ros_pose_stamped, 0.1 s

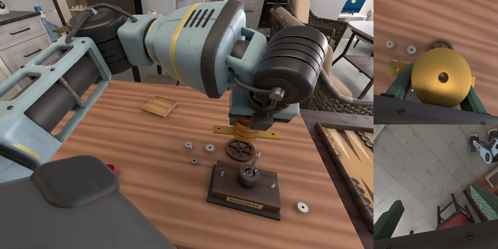R 14 -526 1052, 0 0 -100, 0 100 0, 110. L 527 144 1011, 44 25 -87, 50 -86 1, 63. Base. Head 40 42. Camera 189 54 1289, 57 47 -67, 64 -77 0
right_pose: {position: {x: 0.0145, y: -0.5264, z: 1.0521}, orientation: {x: 0.000, y: -1.000, z: 0.001, w: 0.001}}
right_gripper: {position: 0.1100}
left_pose: {position: {x: 0.5265, y: 0.1439, z: 1.0115}, orientation: {x: -0.932, y: -0.254, z: -0.251, w: 0.063}}
left_gripper: {position: 0.0627}
base: {forward: 0.0000, left: 0.0000, turn_left: 0.000}
head: {pan: 0.692, tilt: 0.734}

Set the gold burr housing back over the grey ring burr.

right_pose: {position: {x: 0.0139, y: -0.5267, z: 1.0522}, orientation: {x: 0.000, y: -1.000, z: 0.001, w: 0.000}}
left_pose: {position: {x: 0.5003, y: 0.1097, z: 1.0344}, orientation: {x: -0.940, y: -0.217, z: -0.257, w: 0.055}}
left_gripper: {position: 0.0527}
head: {pan: 0.690, tilt: 0.734}
